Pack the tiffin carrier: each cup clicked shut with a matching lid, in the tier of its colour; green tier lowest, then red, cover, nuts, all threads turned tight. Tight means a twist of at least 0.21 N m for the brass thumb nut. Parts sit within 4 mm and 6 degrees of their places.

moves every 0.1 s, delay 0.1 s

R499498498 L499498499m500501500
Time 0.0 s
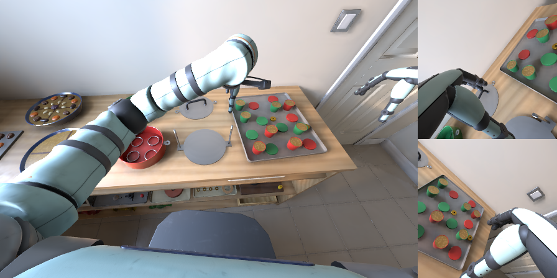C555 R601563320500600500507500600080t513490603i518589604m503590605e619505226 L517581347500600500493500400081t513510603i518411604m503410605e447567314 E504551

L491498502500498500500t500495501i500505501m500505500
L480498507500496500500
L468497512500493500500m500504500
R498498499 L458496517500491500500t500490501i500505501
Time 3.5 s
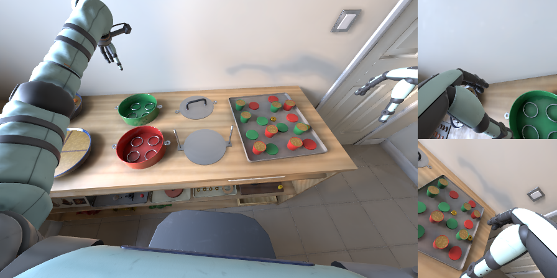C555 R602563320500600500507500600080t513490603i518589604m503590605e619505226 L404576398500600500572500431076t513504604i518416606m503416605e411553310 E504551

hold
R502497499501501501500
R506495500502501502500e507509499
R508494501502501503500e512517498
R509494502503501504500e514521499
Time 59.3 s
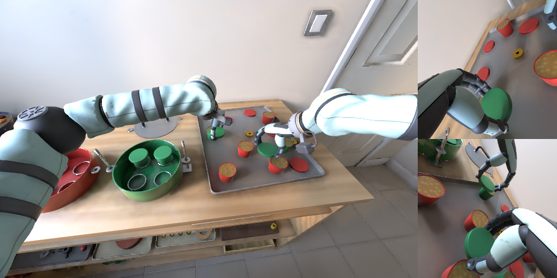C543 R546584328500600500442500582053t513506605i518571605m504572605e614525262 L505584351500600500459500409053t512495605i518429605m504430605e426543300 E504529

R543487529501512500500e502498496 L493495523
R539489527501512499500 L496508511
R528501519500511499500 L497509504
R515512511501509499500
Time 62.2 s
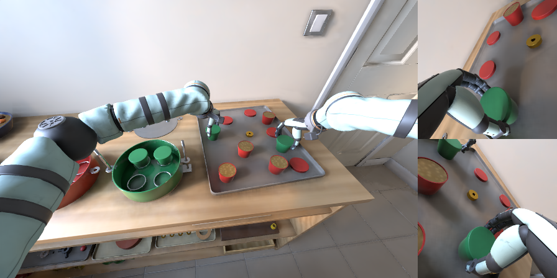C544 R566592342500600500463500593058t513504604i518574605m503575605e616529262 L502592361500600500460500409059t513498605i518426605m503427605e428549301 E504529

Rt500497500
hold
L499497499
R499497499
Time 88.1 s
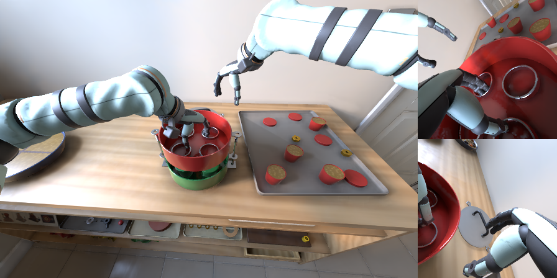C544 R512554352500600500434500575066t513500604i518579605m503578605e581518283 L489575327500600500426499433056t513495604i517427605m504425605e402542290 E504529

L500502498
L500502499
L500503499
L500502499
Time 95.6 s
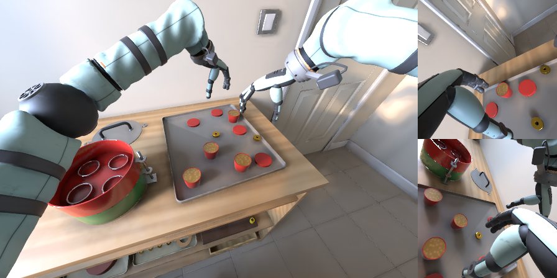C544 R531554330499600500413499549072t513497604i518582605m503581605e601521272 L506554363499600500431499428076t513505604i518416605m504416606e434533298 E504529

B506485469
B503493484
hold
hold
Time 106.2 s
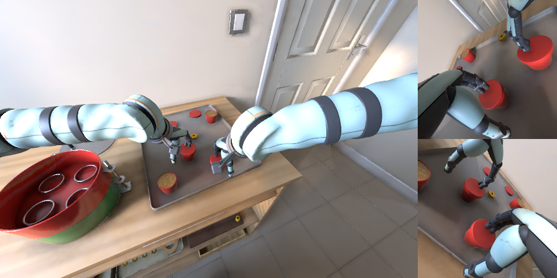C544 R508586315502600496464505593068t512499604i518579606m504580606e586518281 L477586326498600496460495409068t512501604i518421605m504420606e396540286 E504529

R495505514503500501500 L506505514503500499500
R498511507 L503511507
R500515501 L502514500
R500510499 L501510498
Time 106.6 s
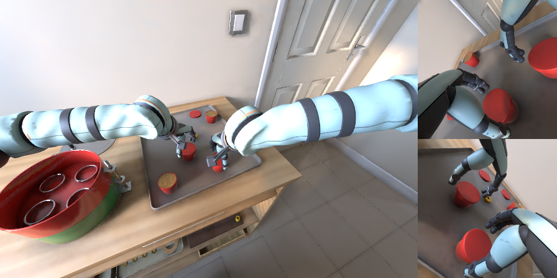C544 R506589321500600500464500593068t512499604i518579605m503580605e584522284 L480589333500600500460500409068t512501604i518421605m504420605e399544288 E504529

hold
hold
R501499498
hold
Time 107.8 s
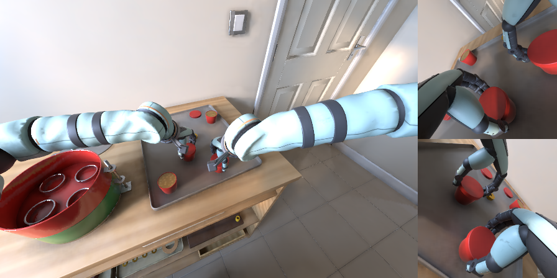C544 R506593321500600500464500593055t513504604i518572605m503572605e584524285 L480592333500600500460500409055t513495604i518427605m503427605e399546289 E504529

Rt501515500i499491500m500497500 Lt500483499i500510500m500503499
Rt501520498i499488499m500495499 Lt501482499i500511500m500505500
R500496499t501518498 L500496499t501482498i499512499m500507499
R498485499m500494499 L497485500500496500500
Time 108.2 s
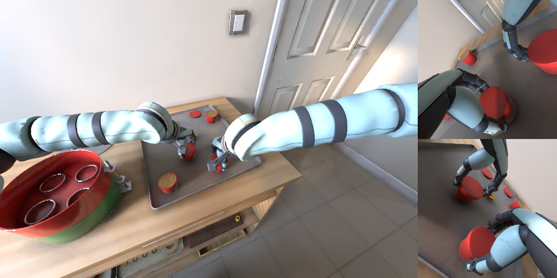C544 R506593321500600500464500593053t513506605i518571605m503572605e584524285 L480592333500600500460500409053t512493604i518427605m503427605e399546289 E504529

R495472500i500488499 L492472501500492500500
R488460501 L481463502501489500500m501506499
R481452501500499500500 L470459504501488500500
R477450502 L465458505500487500500
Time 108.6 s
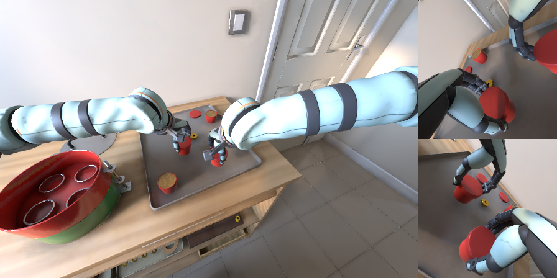C544 R503582322500600500464500593052t513506604i518571605m503572605e582518283 L475583334500600500469500405053t513493604i517428605m503428605e397539286 E504529

R476451503 L464459506500486500500
R477451503501499500500 L464459507500486500500
R478453502 L466460507500487501500
R482461501 L472466505500489501500
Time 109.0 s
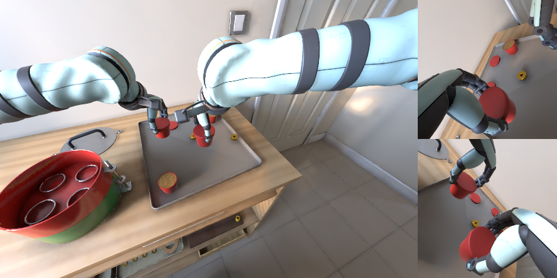C544 R493561324501600500462500593052t513506604i518571605m503572605e574508281 L459565337501600500489500401053t513493604i518428605m503428605e391530279 E504529

R488471501 L480475503500492500500
R495484500500499501500 L490486501
L498495500500499501500
L502498499
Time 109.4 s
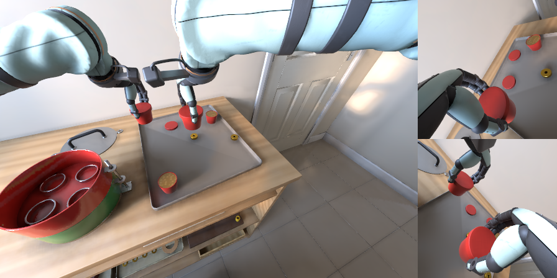C544 R487549325500600500462500592052t513506604i518571605m503572605e568504280 L450555339501600500501500400053t513493604i518428605m503428605e389526275 E504529

R501498499
hold
Rt500517498m501494499
hold
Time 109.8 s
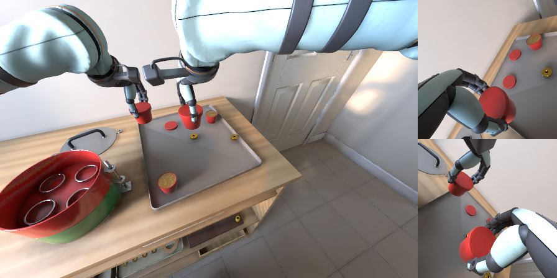C544 R487549325500600500461500592052t513506604i518571605m503572605e568504279 L450555339500600500501500400053t513493604i518428605m503428605e389525275 E504529

hold
R502499499
B500502506
B500506519
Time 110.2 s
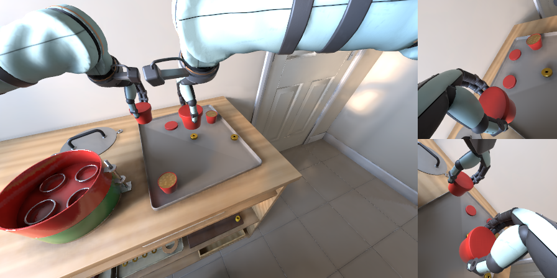C544 R487549325500600500461500592052t512506604i518571605m503572605e568504279 L450555339500600500501500400053t513493604i518428605m503428605e389525275 E504529

B500511535
B500516549
B500520559
B500522566
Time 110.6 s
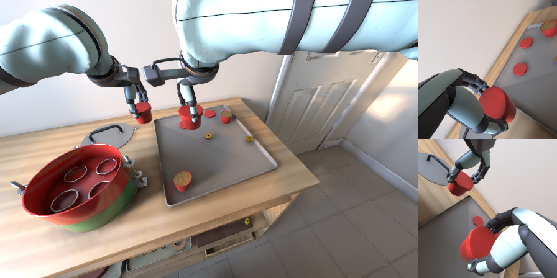C544 R487549325499600500461500592052t512506604i518571605m503572605e567504279 L450555339499600500501500400053t513493604i518428605m504428605e388525275 E504529

B499522569
B499522568
B500520563
B500517553
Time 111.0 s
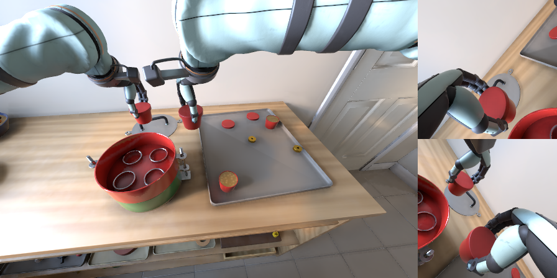C544 R487549324500600500461500592052t512506604i518571605m503572605e568504279 L450555339500600500501500400053t513493604i518428605m504428605e389525274 E504529

B500513541
B500509527
hold
hold
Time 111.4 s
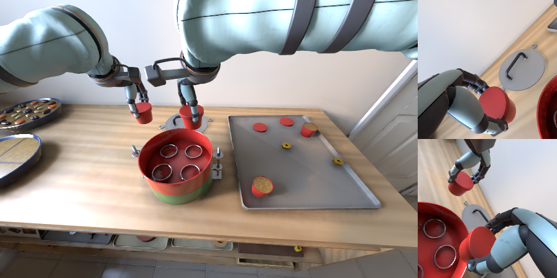C544 R488549325500600500461500592052t512506604i518571605m503572605e569504279 L451555339500600500501500400053t513493604i518428605m504428605e390525275 E504529

Rt502517499
hold
hold
hold
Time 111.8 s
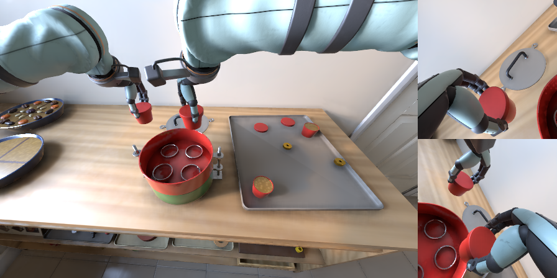C544 R487549325500600500461500592052t513506604i518571605m503572605e567504279 L450555339500600500501500400053t513493604i518428605m504428605e388525275 E504529

hold
hold
hold
hold
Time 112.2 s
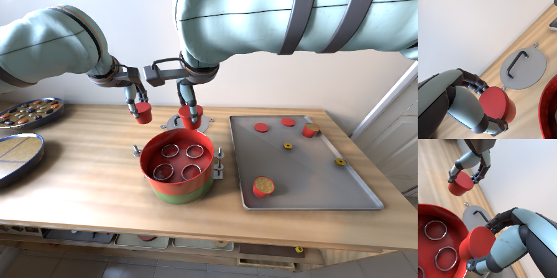C544 R487549325500600500461500592052t513506604i518571605m503572605e568504279 L450555339500600500501500400053t513493604i518428605m504428605e389525275 E504529

hold
R500506499500497500500
R500516499500493500500
R501525499500489500500
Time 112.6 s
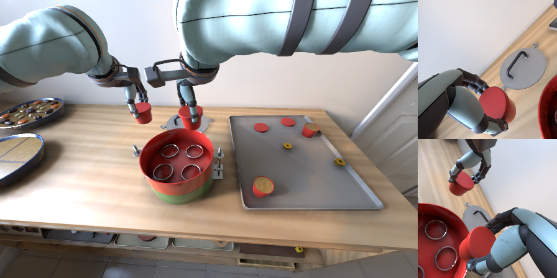C544 R487550325500600500460500592052t513506604i518571605m503572605e568505280 L450555339500600500501500400053t513493604i518428605m504428605e389525275 E504529

R501530500500486500500
R501532500500485501500
R501531499500486501500
R500525498500489500500
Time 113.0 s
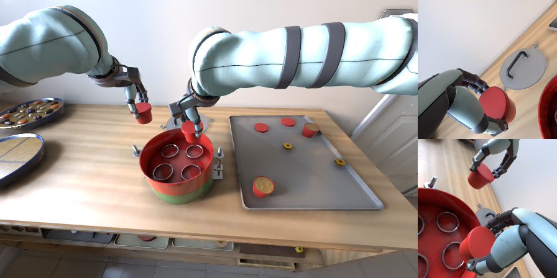C544 R487563325500600500443500582052t513506604i518571605m503572605e572515285 L450555339500600500501500400053t513493604i518428605m504428605e389525275 E504529

R500517498500492500500
R501508498
R501501498500499500500
R501498499
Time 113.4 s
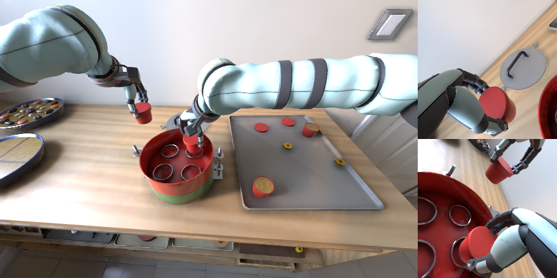C544 R487572325500600500433500574052t513506604i518571605m503572605e574522287 L450555339500600500501500400053t513493604i518428605m504428605e389525275 E504529

R501498499
hold
hold
R500501499
R500505499
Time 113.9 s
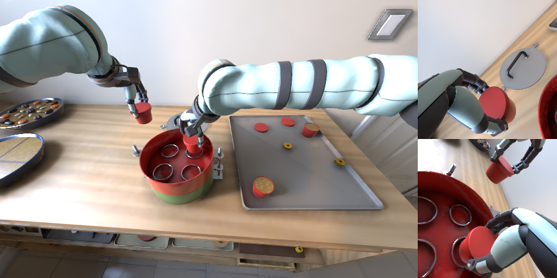C544 R487572325500600500433500574052t513506604i518571605m503572605e574522287 L450555339500600500501500400053t513493604i518428605m504428605e389525275 E504529

R500508498
R501508498
R501506499
R501504499
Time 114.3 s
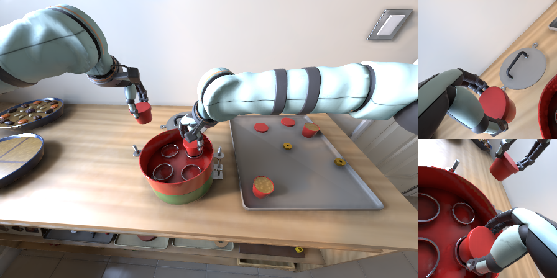C544 R486576325500600500433500574052t513506604i518571605m503572605e574524288 L450555339500600500501500400053t513493604i518428605m504428605e389525275 E504529

R501502499
hold
hold
R501498499t501514500i499491500m500496500 L505500495500505500500
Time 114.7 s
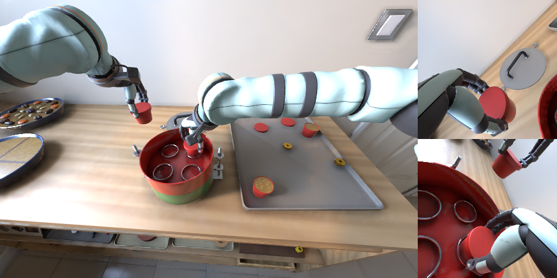C544 R486577325500600500433500574052t513506604i518571605m503572605e574525289 L450555339500600500501500400053t513493604i518428605m504428605e389525275 E504529

Rt500505500i500497500m500498500 L511502491500510500500
Rt500499500i500501500m500501500 L515504488500514500500
R501496499t500499500i500501500m500501500 L518506486500516500500
R503484500t500499500i500502500m500502500 L519506485500518500500
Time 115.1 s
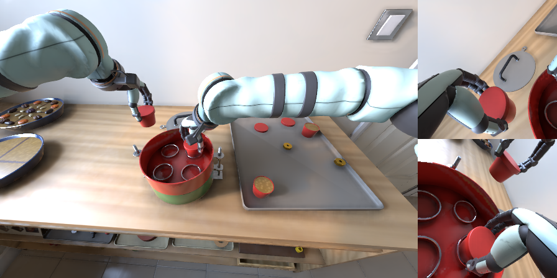C544 R486577325500600500433500574054t513505605i518572605m503572605e574525289 L454557336500600500488500401053t513493604i518428605m504428605e388527275 E504529

R505471502t500498500i500502500m500502500 L519506485500518500500
R510460506500501500500t500496500i500506500m500505500 L518506485500518500500
R515455510 L517508486500518500500
R515460511500501500500 L516510488500518500500
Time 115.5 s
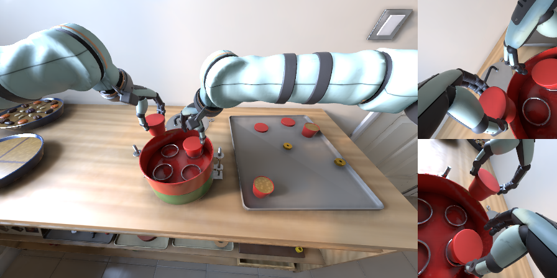C544 R488566327500600500433500575060t513502605i518575605m503575605e575520286 L462560330499600500462500408053t513493604i518428605m504428605e387530275 E504529

R511471508i499501500 L513512490500518500500
R507484504m500501500 L509514493500518499500
L506516495500518499500
R500498498 L503515497500514500500
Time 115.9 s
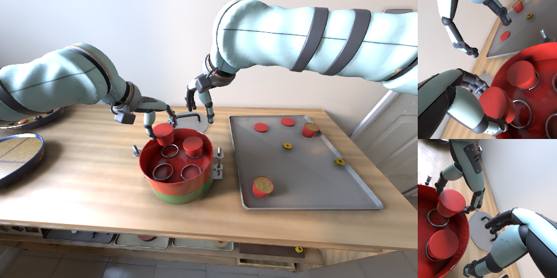C544 R493554331500600500434500575066t513499605i518579605m503578605e577516284 L467566327500600501438500422053t513493604i518428605m504428605e386535276 E504529

L501511498500510500500
L501505498500506500500
hold
hold
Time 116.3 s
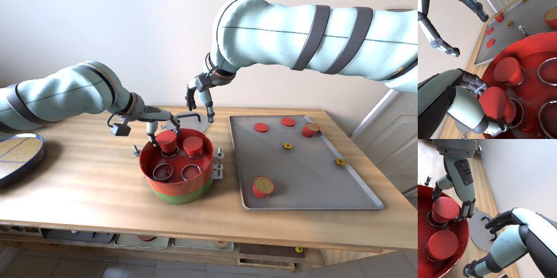C544 R493554331500600500434500575066t513499604i518579605m503579605e577516284 L468572326500600501426500433053t513493604i518428605m504428605e386539276 E504529

hold
L501501499
L501504499
L500507499
L500508498
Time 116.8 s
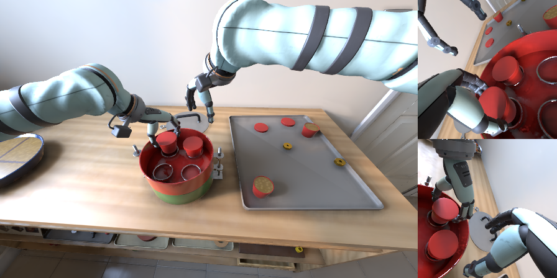C544 R493554331500600500434500575066t513499604i518579605m503579605e577516284 L468573326500600501426500433053t513493604i518428605m504428605e386539276 E504529

L501506498
R501498499 L501504499
L501502499
hold
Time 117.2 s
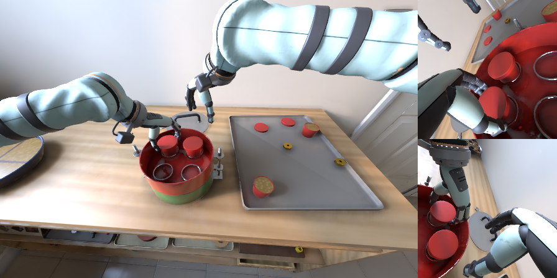C544 R493554331500600500434500575066t513499604i518579605m503579605e577516284 L467577326500600500426500433053t513493604i518428605m504428605e385541276 E504529

hold
R506489502t500498500i500503500m500503500 Lt501487499i500509500m500504500
R513480507 Lt500496500i500503500m500501500
R525484515t500498500 Lt500501500i500499500m500499500
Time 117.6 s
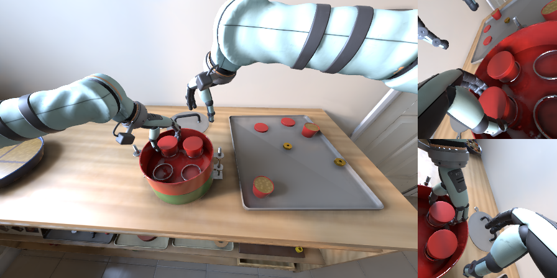C544 R494552331500600500434500575068t513499604i518579605m503579605e577516284 L468577326500600500426500433053t513493604i518428605m503428605e385541276 E504529

R536493523500499500500 L501495499t500501500i500499500m500499500
R542498527 L502485499500499500500t500501500i500498500m500498500
R543498528e514511499 L504476501500498500500t500502500i500498500m500498500
R542498527501499500500e512510499 L514473510500497500500t500506500i500495500m500495500
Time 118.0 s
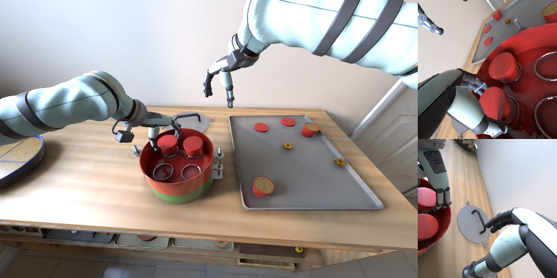C544 R508548341500600499433500575072t513497604i518581605m503581605e583519283 L468575326500600500426500433057t512495604i518426605m503426605e386540276 E504529

R542498527 L526475520500496500500t500508500i500493500m500493500
R543499528 L534480527500496500500
R542500528 L537485529500497500500
R541499528500499500500 L537486530501497500500
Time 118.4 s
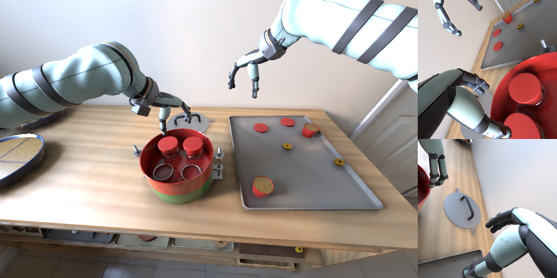C543 R526548354500600500433500574072t513497604i518581605m503581605e588523283 L477565334500600500430500429071t512502604i518419605m503419605e396536286 E504529

R541498527 L537487530501496500500
R540499526 L537487529501496500500
R537502524501500499500 L537487529501496500500
R526510516501499499500 L536487529501496500500
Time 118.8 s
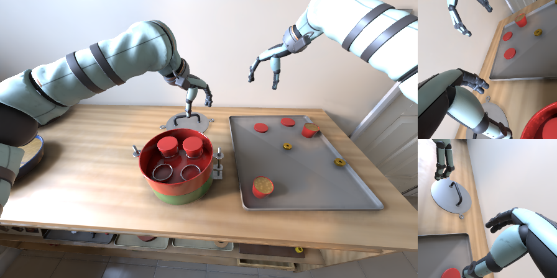C544 R544549366499600499432500573072t513497604i518581605m503581605e585527285 L493559347500600499433499425073t512503604i518418605m503418605e415534295 E504529

R512516507 L535488528501497500500
R504510501 L528490523502497500500
R500502498 L520492516
L509495507
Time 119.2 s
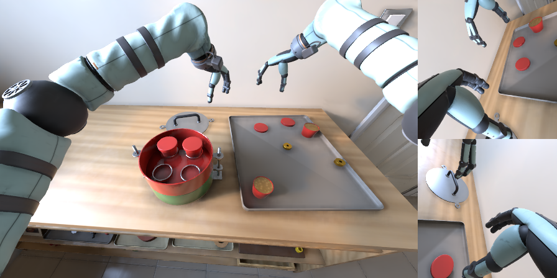C544 R551554371500600500431500572072t513497604i518581605m503581605e582530287 L508555359499600499437499422073t512503604i518418605m503418605e436531299 E504529

L501498501
hold
L499499499
hold
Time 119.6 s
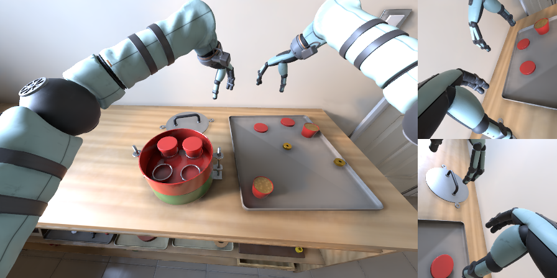C544 R551554372500600500431500572072t513497604i518581605m503581605e582530287 L510554362499600500438500422073t512503604i518418605m503418605e440531299 E504529

hold
R499498497 L499499498
R498498496 L498499498
L498498498
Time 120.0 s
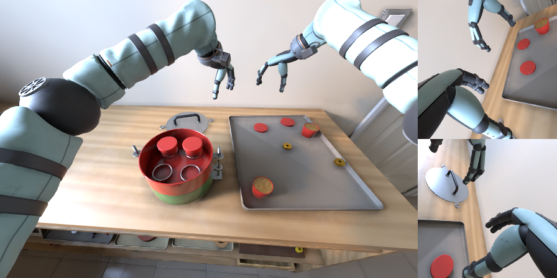C544 R551554372500600500431500572072t513497604i518581605m503581605e582530287 L510554362499600500438500422073t512503604i518418605m503418605e440531299 E504529

hold
hold
hold
B500497501
B500489504
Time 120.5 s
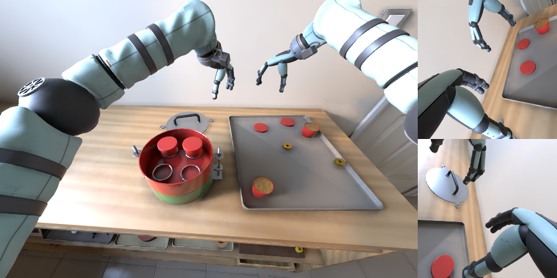C544 R551554371500600500431500572072t513497604i518581605m503581605e583530287 L510554362499600500438500422073t512503604i518418605m503418605e440531299 E504529

B501477509
B502465513
B503454516
B503446518
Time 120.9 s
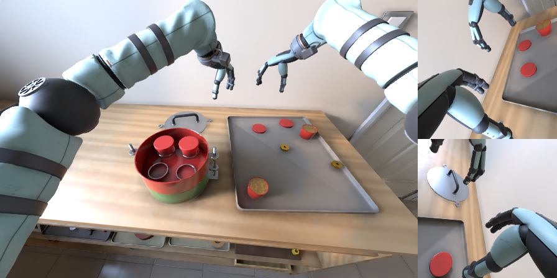C544 R552554371501600500431500572072t513497604i518581605m503581605e585530287 L511554362500600500438500422073t512503604i518418605m503418605e442531300 E504529

B504441521
B504438523
B504437523
B504438522
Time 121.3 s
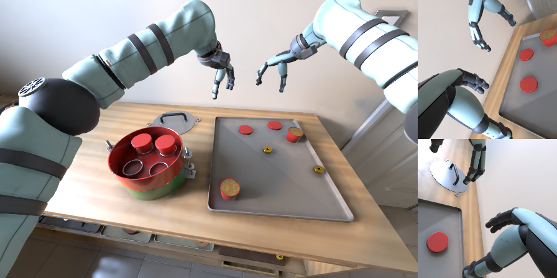C544 R551554371500600500431500572072t513497604i518581605m503581605e582530287 L510554362499600500438500422073t512503604i518418605m503418605e440531300 E504529

B504442520
B503449518
B502458515
B501469511
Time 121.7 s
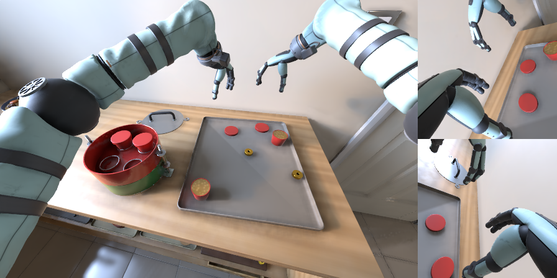C544 R551554371499600500431500572072t513497604i518581605m503581605e581530287 L510554362499600500438500422073t512503604i518418605m503418605e439531299 E504529

B501480507
hold
hold
hold
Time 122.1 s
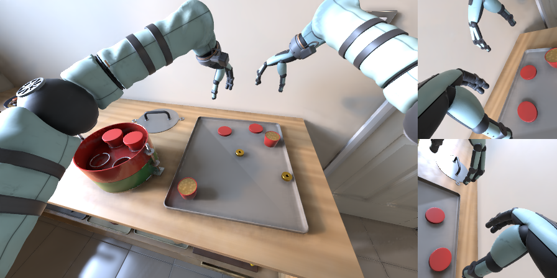C544 R550554371500600500431500572072t513497604i518581605m503581605e581530287 L509554362499600500438500422073t512503604i518418605m503418605e438531300 E504529

hold
hold
hold
hold
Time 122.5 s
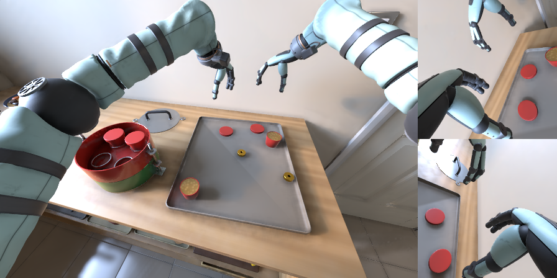C544 R551554371500600500431500572072t513497604i518581605m503581605e583530287 L510554362499600500438500422073t512503604i518418605m503418605e440531299 E504529

hold
R498498498
hold
R499501497 L500500499
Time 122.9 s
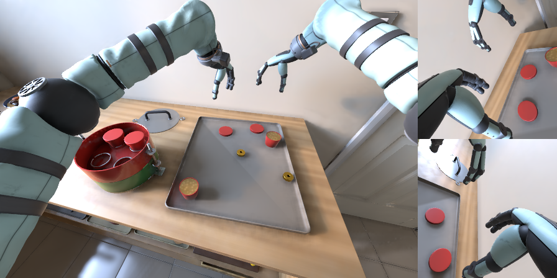C544 R551554371500600500431500572072t513497604i518581605m503581605e583530287 L510554362499600500438500422073t512503604i518418605m503418605e440531299 E504529

R499511497 L501510500500499500500
R499522498500499500500 L503523502500497500500
R498534499 L505534505500495500500
R498543499500499500500 L506543506500495500500
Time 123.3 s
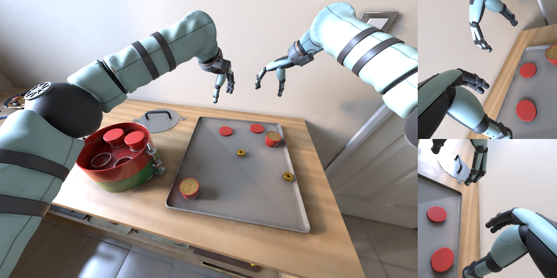C544 R551559371500600500431500572072t513497604i518581605m503581605e585533287 L511559363499600500439500421073t512503604i518418605m503418605e440533300 E504529

R498547499500498500500 L506546506500495499500
R498546499 L507546505500494499500
R497545498501498500500 L506545505501494500500
R498544498e499523502 L505544504501495500500
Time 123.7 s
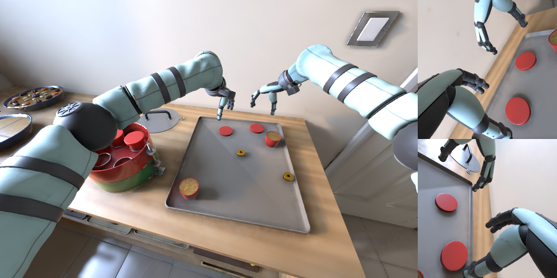C544 R550579371500600500429500571072t513497604i518581605m503581605e589544287 L514579366500600500446500416073t512503604i518418605m503418605e442543301 E504529

R498536498500499500500e495517502 L503535503500496499500
R499524498e494514503 L501525500500497499500
R499511498 L500512498
L499503498
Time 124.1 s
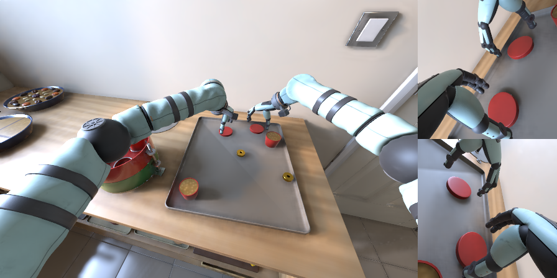C544 R549596372500600500428500569072t513497604i518581605m503581605e589552287 L516596368500600500452500413073t512503604i518418605m503418605e445552301 E504529

R499498498
hold
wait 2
R499497499 L498498499
hold
